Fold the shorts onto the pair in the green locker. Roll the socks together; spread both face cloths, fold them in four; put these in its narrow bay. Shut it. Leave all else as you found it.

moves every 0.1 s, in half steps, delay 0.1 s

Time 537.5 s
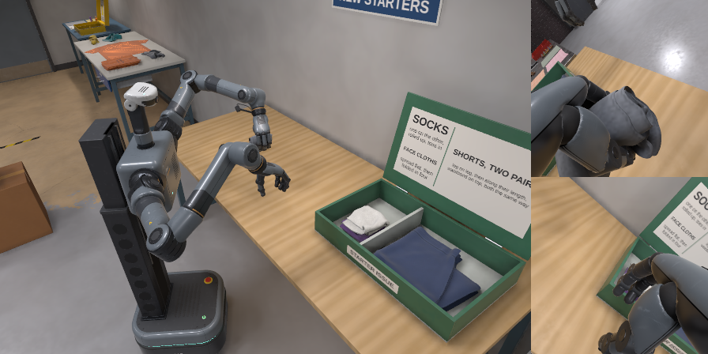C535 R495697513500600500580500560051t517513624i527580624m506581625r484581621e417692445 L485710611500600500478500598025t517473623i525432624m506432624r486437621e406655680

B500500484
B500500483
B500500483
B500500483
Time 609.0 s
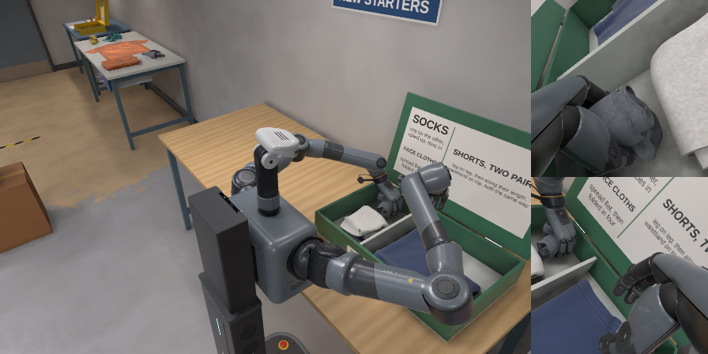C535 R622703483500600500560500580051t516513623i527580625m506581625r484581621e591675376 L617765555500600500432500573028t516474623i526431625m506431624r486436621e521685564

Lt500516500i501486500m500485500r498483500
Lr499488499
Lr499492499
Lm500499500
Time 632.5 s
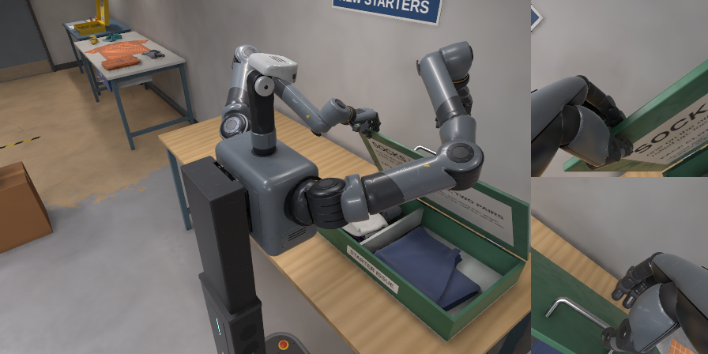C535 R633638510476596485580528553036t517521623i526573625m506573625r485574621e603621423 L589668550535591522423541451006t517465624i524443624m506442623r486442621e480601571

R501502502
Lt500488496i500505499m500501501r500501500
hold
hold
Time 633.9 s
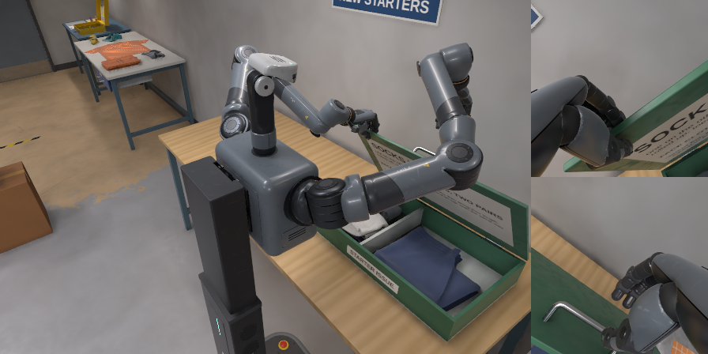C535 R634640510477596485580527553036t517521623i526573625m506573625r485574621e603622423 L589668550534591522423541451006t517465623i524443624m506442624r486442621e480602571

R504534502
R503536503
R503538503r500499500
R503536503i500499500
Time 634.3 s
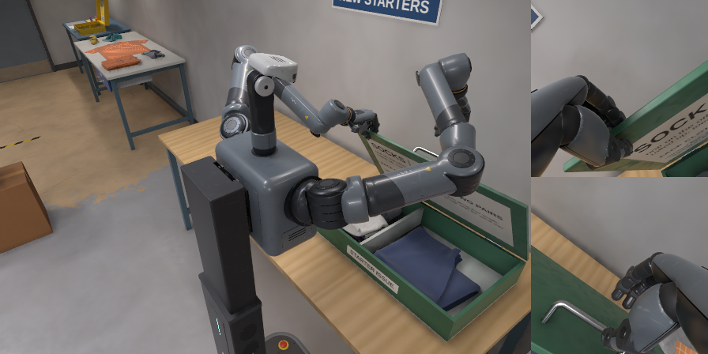C535 R634648510477596485580528553036t517521623i526573625m506573625r485573621e604625421 L589668550534591522423541451006t517465623i524443624m506442624r486442621e480602571

R503536503e502508490
R503536503
R501536502
R501530502t500501500
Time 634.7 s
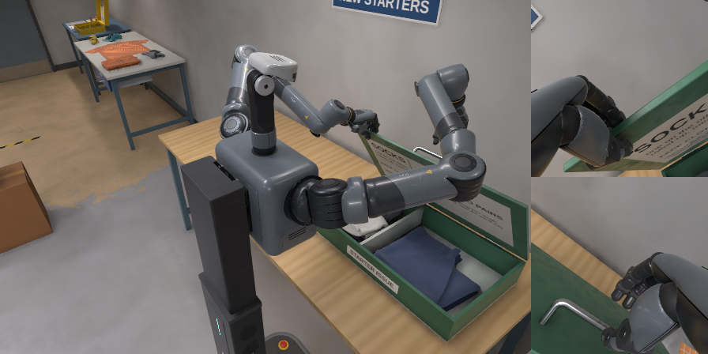C535 R634655511477596485580528553035t517521623i526572625m506573625r485573620e604627420 L589668550534591522423541451006t517465623i524443624m506442624r486442621e480601571

R504520502
R503512503
R501510502
hold
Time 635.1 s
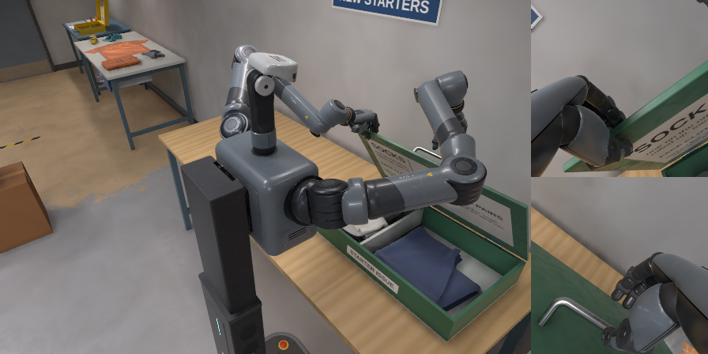C535 R635659511477596485580528553035t517521623i526572625m506573625r485573620e605629419 L589668550534591522423541451006t517465623i524443624m506442624r486442621e480601571

R501502502
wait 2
R498504501
R494508500r500499500
R493512498t500504500i500498500m500499500
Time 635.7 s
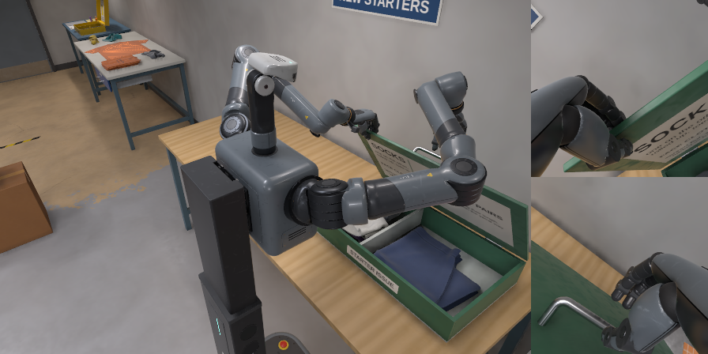C535 R634659511477596485580528553034t517521623i526572625m506573625r485573620e605629418 L589668550534591522423541451006t517465623i524443624m506442624r486442621e480601571

R492514496t500501500
R490518498500498500500t500504500i500498500m500498500
R493518498t499500500r500499500
R496518498t500503500i500499500
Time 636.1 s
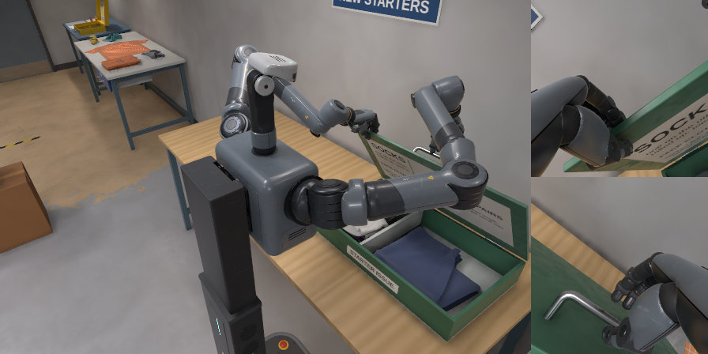C535 R632662510477596485580527554030t517524623i526570625m506571625r485572620e605631416 L589668550534591522423541451006t517465623i524443624m506442624r486442621e480601571

R496518498t500499500i500501500r500498501
R497516500i500499500m500499500
R500512500i500499500r500499500
R501508502i500499500
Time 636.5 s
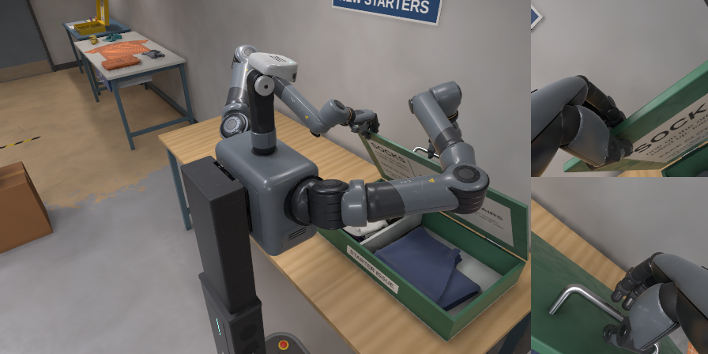C535 R631666509477596485580527554029t517524623i526570625m506570625r485570621e605632415 L589668550534591522423541451006t517465623i524443624m506442624r486442621e480601571

hold
R500502503
Lt501488496m500502499r500501500
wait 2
Rt500504500i500496500m500496500r500496500
Rt500506499i500497499m500498499
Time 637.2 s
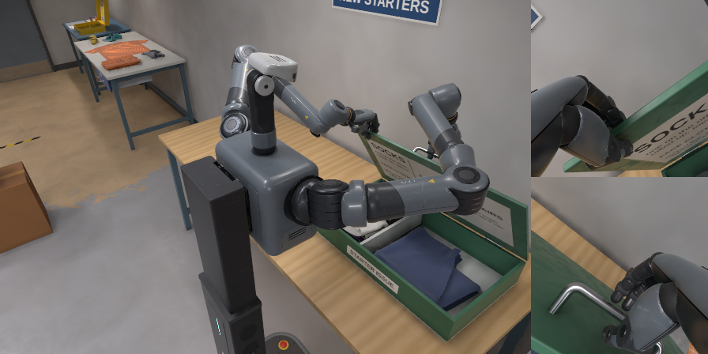C535 R631666509477596485580527554029t517524623i526569625m506569625r485570621e605632415 L589668550534591522423541451006t517465623i524443624m506443624r487443621e480601571

Rt500501500i500499500m500498500r500499500
Rt500502500i500499500r500499500
Rt501510498i500494499m500497500
Rt500501500i500501500m500499500
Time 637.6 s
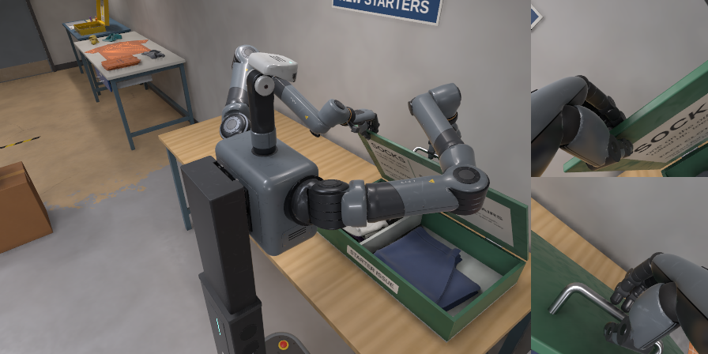C535 R631666509477596485580527554022t517528623i525566624m506567624r486567621e605632415 L589668550534591522423541451006t517465623i524443624m506443624r487443621e480601571

Rt501508498i500496499m500497499
Rt500496501i500502501m500500501
Rt500496501i500498501m500496501r500496500
Ri500498501
Rt500505499i500498499m500499499
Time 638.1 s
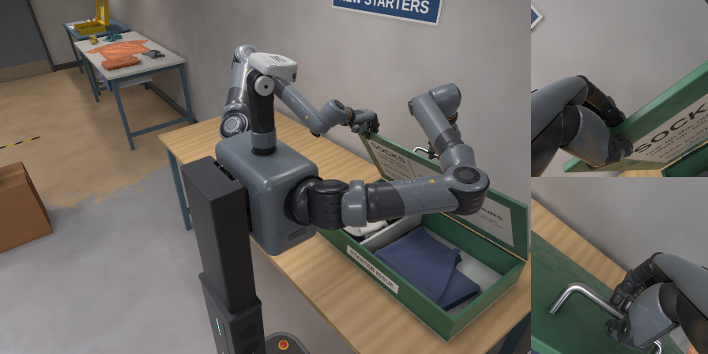C535 R631666509477596485580527554018t517529623i525564625m506563625r486564621e605632415 L589668550534591522423541451006t517466623i524443624m506443624r487443621e480601571

Rt501516496i499493498m500497498
Rt500503500i500499500m500499500r500499500
Rt500504499i500497500m500497500r501494500
Rt501511496i500494498m500496499
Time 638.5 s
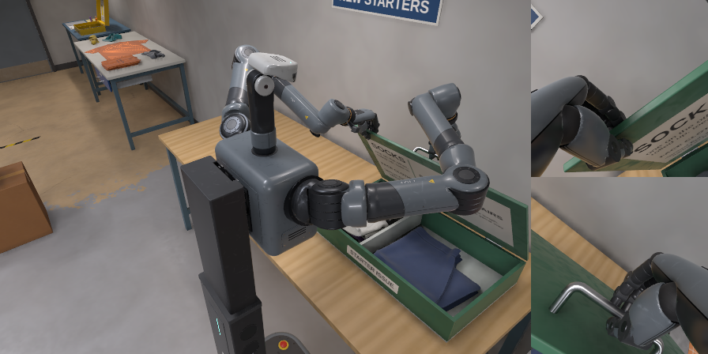C535 R631666509477596485580527554010t517534623i525559624m506561624r486562621e605632415 L589668550534591522423541451006t517465623i524443624m506443624r487443621e480601571

Rt500499501i500502501m500501500r500501500
Rt500496501m500501501r500499500
Rt501506499i500498500m500499500
Rt502517494i499491496m500495498r500498499
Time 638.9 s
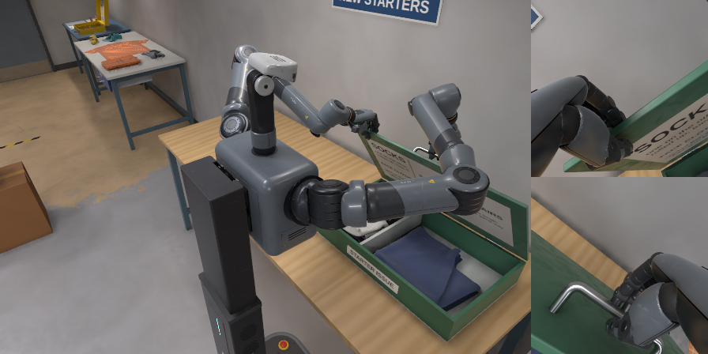C535 R631666509477596485580527554012t517532623i525561625m506560625r486559621e605632415 L589668550534591522423541451006t517465623i524443624m506443624r487443621e480601571

Rt503525491i499486495m500492497r500496499
hold
Rr500497499
Ri499489496m500495498r500496498
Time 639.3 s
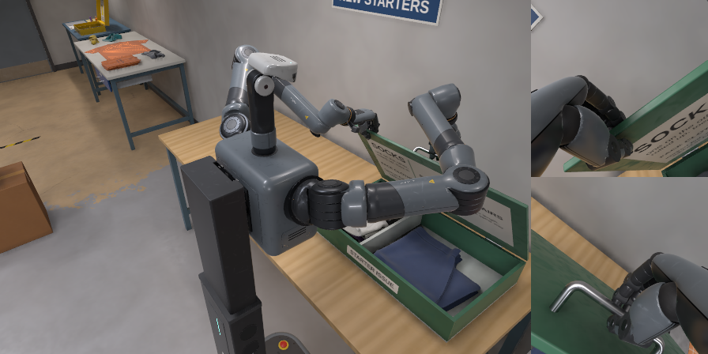C535 R631667509477596485580528554002t517537622i524555623m506556623r487557621e605632415 L589668550535591522423541451006t517465623i524443624m506442624r487443621e480601571

hold
Rm500495498
Rr500497499
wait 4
L504502505498500501500t501494498i500502499m500501499
Lt500501500i500501500m500501500
Rt503522491i499489496m500494498 L502500506i500499500m500499500r500499500
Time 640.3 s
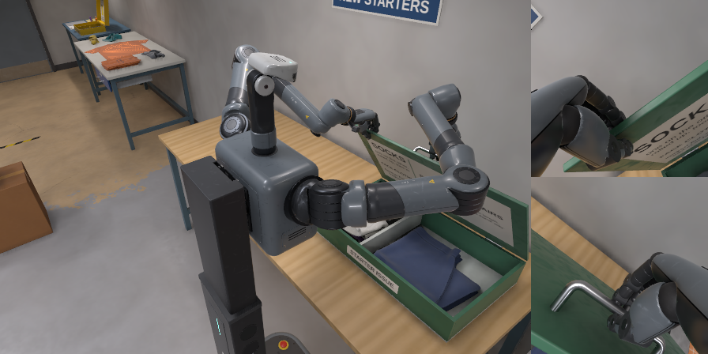C535 R631667509477596485580528554001t517538622i524555623m506555623r487557621e605632415 L589668550534591522423541450008t517466624i524443624m506442623r487443621e480601571

L501500504
L498496501t500500499i500498500m500498500r500498500
L495490497t500499500i500499500m500499500r500499500
L489480493500502500500t500505500i501494500m500494500r499493500
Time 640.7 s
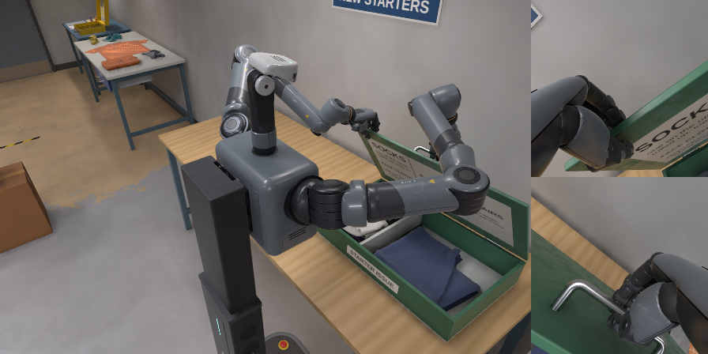C535 R631667509477596485580528554000t517539622i524554624m506554623r487557620e605632415 L589667550534591522423540450010t517467623i525441624m506441624r486441621e479601571

L484472493500504500500t500503500i500496500m500496500r500495500e469490495
Ri499488495m500495498r500496499 L477466498498506501500t500508500i501491500m500491501r499491500e456492495
L473464499497510503500t500511500i501488500m500488501r499489500
L468462511495514507500t500514500i501486500m500486500r499488500
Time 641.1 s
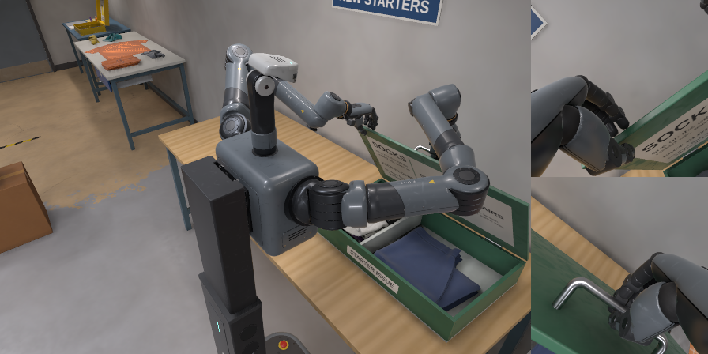C535 R631667509477596485580528554000t517541621i524554623m506552623r487556621e605633415 L584660549534592520421540454028t517475623i526431624m506431625r485431621e470600570

Rt503518493i499488495r500496498 L465466517496516508500t500510500m500491500r499490500
L475478513497510505500
L491494505
hold
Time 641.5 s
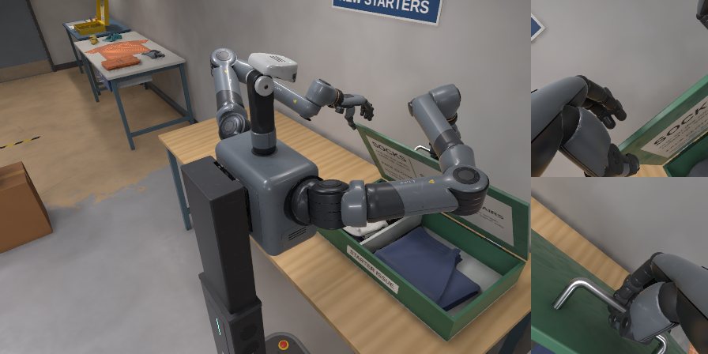C535 R631667509477596485580528553000t517541622i524553623m506552623r487555620e605633415 L579655552532594515416535459047t517485623i526422624m506422624r485421621e460603570

hold
L485496513501504502500t500501500i500498500m500498500r500499500e476504497
R500494500 L469490526500508503500e450498484
R497496500500502497500 L461486531498510504500t500501500r500499500e439498478
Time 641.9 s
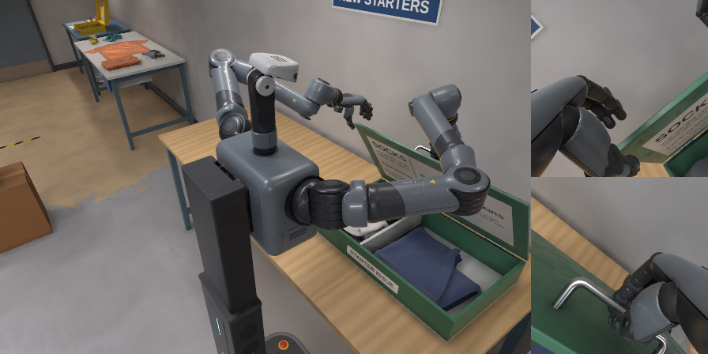C535 R631667509477596485580528554000t517541622i524553623m506551623r487555620e605633415 L577655554531594514414534462049t517486623i527420624m506421624r485421621e455603569

R495496497 L457486536498512507500t500502500i500498500m500498500r500498500e436526489
R492498494t503518492i499487494m500496498 L451488541496514508500i500499500
R488502492 L447492545496514508500t500503500i500498500m500497500r500497500
R483504489 L445494544498514507500t500502500m500499500r500499500
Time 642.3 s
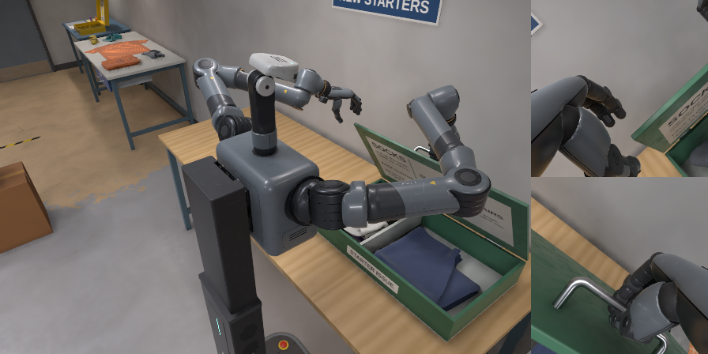C535 R630668508478596485580527553000t517542621i524553623m506551623r487555620e605633413 L567652563528596509409529469053t517488623i527419624m506419624r484419621e441614568

R473508484500500497500 L448496541499514508500t500503500i500497500m500497500r500497500e456568495
R469512479502500496500 L453500540499514508500t500501500i500499500m500499500r500499500e467544489
R468516477 L455504540499512508500t500503500i500497500m500497500r500497500e470530486
R465518477503500497500 L457508542499512508500t500501500i500499500m500499500r500499500e476522487
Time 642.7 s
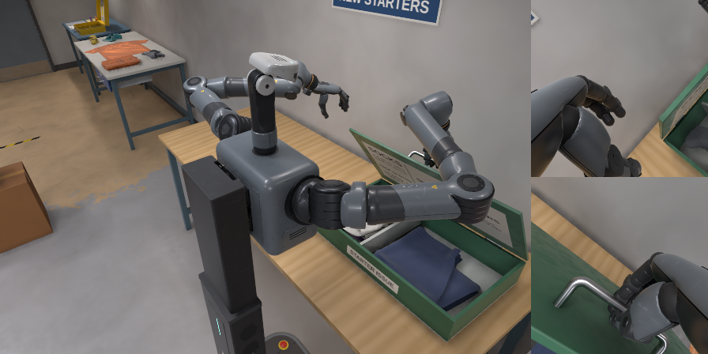C535 R624672504479597486581525553000t517543621i524553623m506551623r487555620e605634407 L557652572524597505405524479057t517490623i527417624m506416624r484416621e432626566

R465520477502500496500 L458510541499512508500t500503500i500497500m500497500r500497500e478514487
R468520477502500496500 L463512539499512508500t500501500i500499500m500499500r500499500
R468520477t503516493r500497499 L466514537501510507500t500503500i500497500m500497500r500497500
R469522479503500497500 L469516537500510506500t500501500i500499500m500499500r500499500
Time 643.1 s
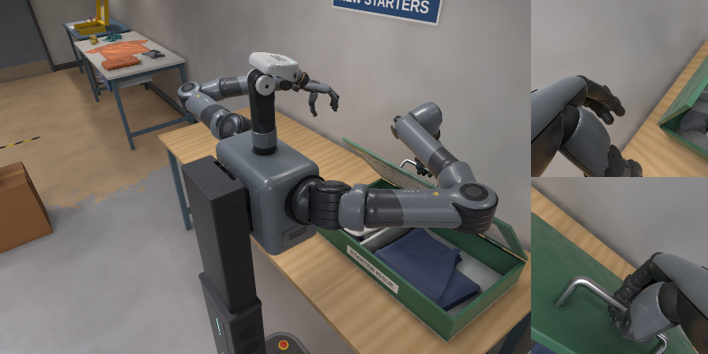C535 R617677500482598488581522554000t517543621i524553623m506551623r487555620e603635401 L549655580519598503403519487062t516492624i527414624m506414624r484414621e428629564

R469524479 L470520536498510507500t500503500i500497500m500497500r500497500
R469526479502500496500e493502477 L472520535500510506500t500501500i500499500m500499500r500499500
R469526479e493502477 L473520533500510506500t500503500i500498500m500498500r500498500
R470526480500500497500e493502480 L473520530500508506500t500502500e497494497
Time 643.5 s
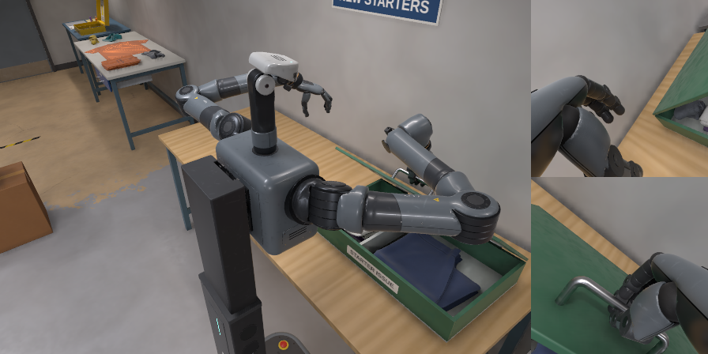C535 R611684496484598489582519554000t517543621i524553623m506551623r487555620e602637395 L543660588515599501401515494066t516494624i527412624m506412624r484412621e427631563

R473528481502500496500 L476520528500508506500t500502500i500498500m500498500r500498500
R473528481 L479518525501508504500
R473532481502500499500 L481516524501506504500t500502500i500498500m500498500r500498500
R475532482503500497500 L482516523501506504500m500499500
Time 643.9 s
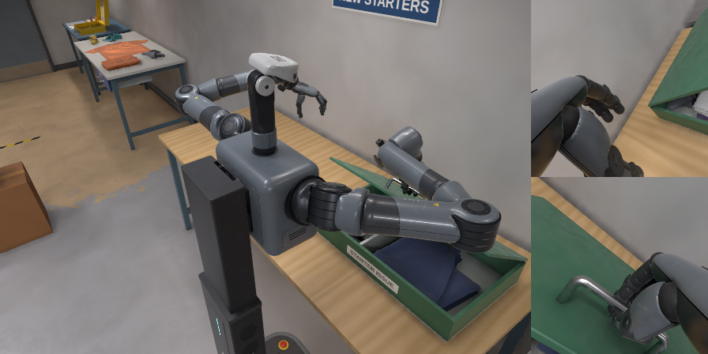C535 R605691492486599490582517554000t517543621i524552623m506551623r487554620e601639391 L538664594512599500401512500070t516496624i528410624m506410624r484410621e427630562

R475532482502500496500 L484514519m500499500
R476534484502500496500 L487512516500504503500
R479534484 L490510513500504503500
R479536484502500499500 L492506509
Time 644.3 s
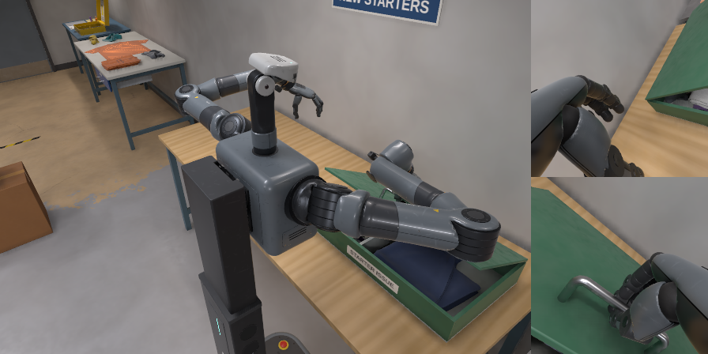C535 R600698489489599492583514555000t517543621i524552623m506550623r487554620e599642388 L536667598509600500400509503072t516497624i528409624m506409624r483409621e427629563

R479536484502500496500i499488495
R480536486e494532490 L498500501
R481538487503500497500e486572486
R483538486503500497500e476598484
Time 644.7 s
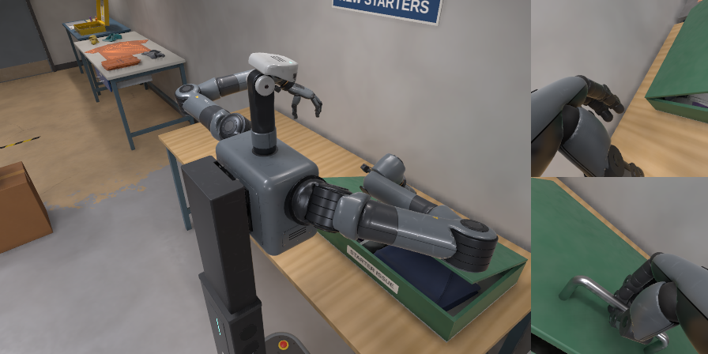C535 R596707486491599494583511555000t517543621i524552623m506550622r487554620e598651385 L535667599509600500400509503072t516497624i528409624m506409624r483409621e427629563

R483540486e474586485
R484540487502500496500e480552488
R488536489
R489532491500500497500
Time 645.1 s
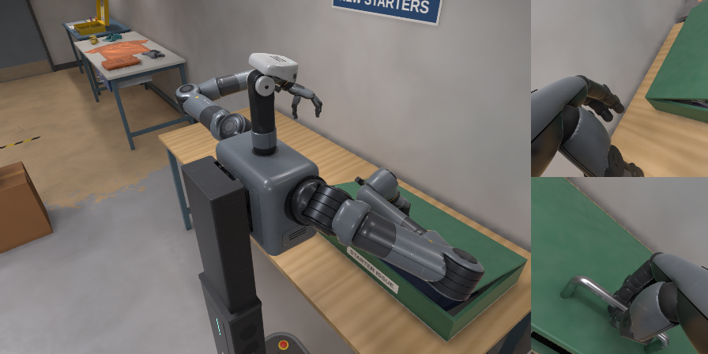C535 R593716484493600495583508555000t517543621i524552623m506550622r487554620e593664382 L535667599509600500400509503072t516497624i528409624m506409624r483409621e427630563

R491528492500500497500
R494524492
R495520494502500499500
R496514495
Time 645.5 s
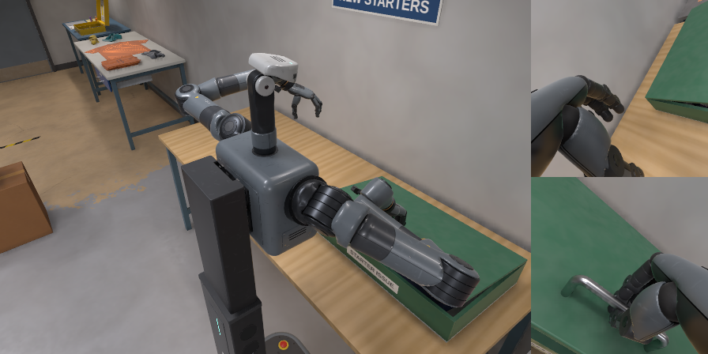C535 R591722483495600496583507555000t517543621i524552623m506550622r487554620e591667381 L535667599509600500400509503072t516497624i528409624m506409624r483409621e427630563

R497510497502500499500
R499506496i499488495
hold
Ri499487494
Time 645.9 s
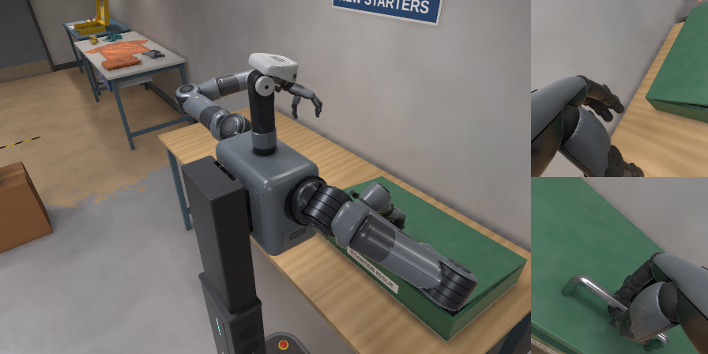C535 R591724482495600496583506555000t517543621i524552623m506550622r487554620e591668380 L535667599509600500400509503072t516497624i528409624m506409624r483409621e427630563

R502496499t502516494
Rm500497499
hold
Rt502517493
R502496499m500496498
R499500496i499486494
R498504494
R498506494
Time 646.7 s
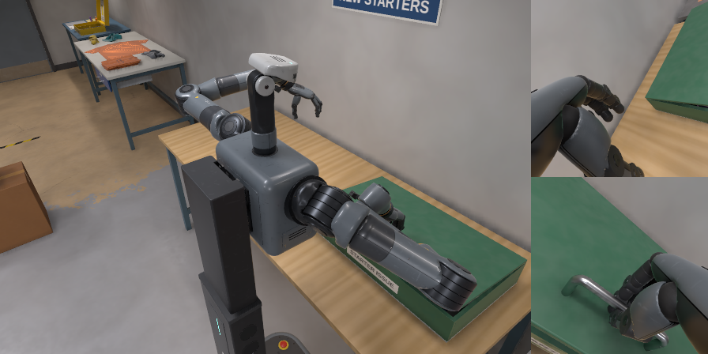C535 R590725482495600496583506555000t517543622i524552624m506550623r487554620e590669380 L535667599509600500400509503072t516497624i528409624m506409624r483409621e427630563

R498506494
R496508495
R496508495502500499500
R498506494
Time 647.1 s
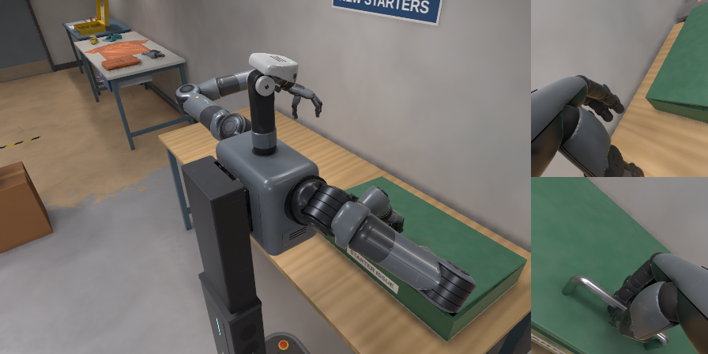C535 R590727482496600497583506555000t517543622i524552624m506550623r487554620e589670380 L535667599509600500400509503072t516497624i528409624m506409624r483409621e427630563

R498506494
R496508495i499485493
R496508495r500499500
R498508494502500499500
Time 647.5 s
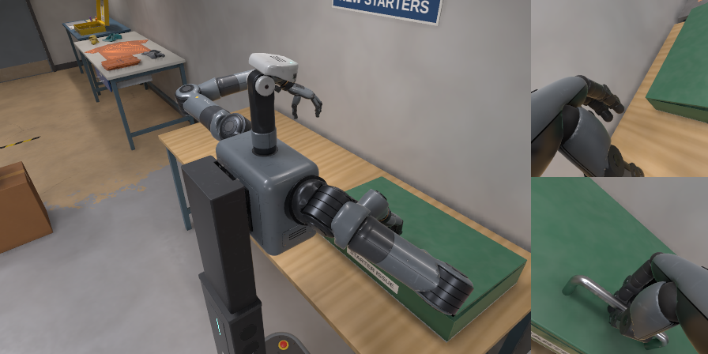C535 R589730481496600497583505555000t517543622i524552624m506550623r487554620e589671380 L535667599509600500400509503072t516497624i528409624m506409624r483409621e427630563

R498506494
R496506495r500498499
R496506495
R498506494
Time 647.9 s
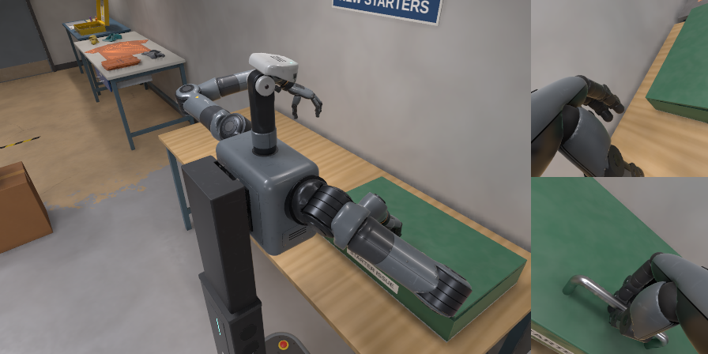C535 R589732481497600498583504555000t517543622i524552624m506550623r487554620e588672379 L535667599509600500400509503072t516497624i528409624m506409624r483409621e427630563

R498504494t503517493
R499502496
R497502497
R498502494502500499500
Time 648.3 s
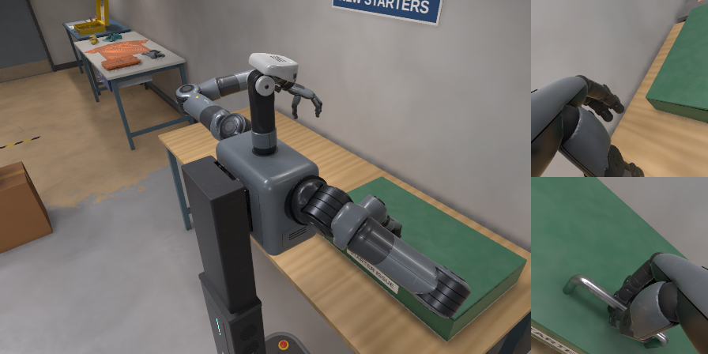C535 R589733481497600498583504555000t517543622i524552624m506550623r487554620e588673379 L535667599509600500400509503072t516497624i528409624m506409624r483409621e427630563

R498502494
R499502496
R499498498r500499500
hold
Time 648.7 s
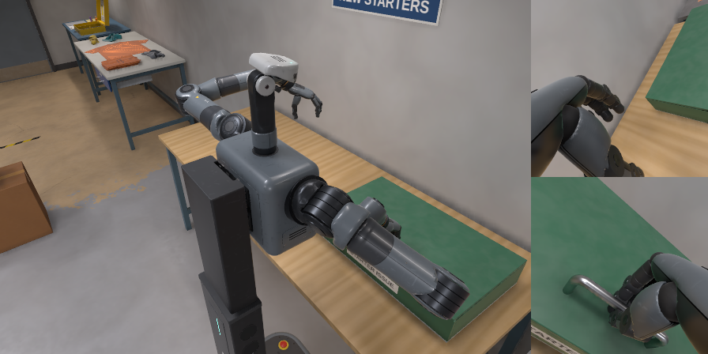C535 R589735481497600498583503555000t517543622i524552624m506550623r487554620e587674379 L535667599509600500400509503072t516497624i528409624m506409624r483409621e427630563

hold
Rr500498499
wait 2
R499494496
R499496496
R499498496i499484493
R499500496
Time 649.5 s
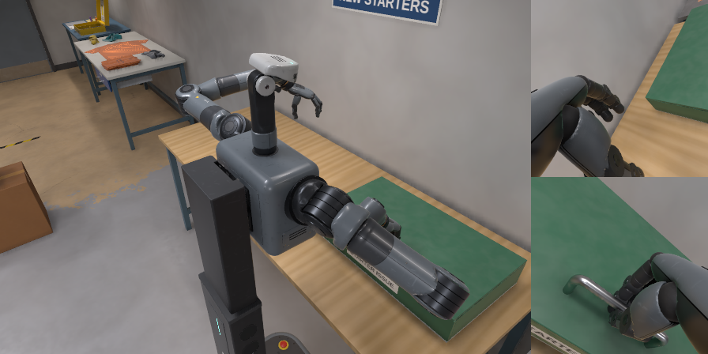C535 R589735481497600498583503555000t517543622i524552624m506550623r487554620e587674379 L535667599509600500400509503072t516497624i528409624m506409624r483409621e427630563

Rm500496498
R500500497i499484492
R500500497r500499500
R499500496
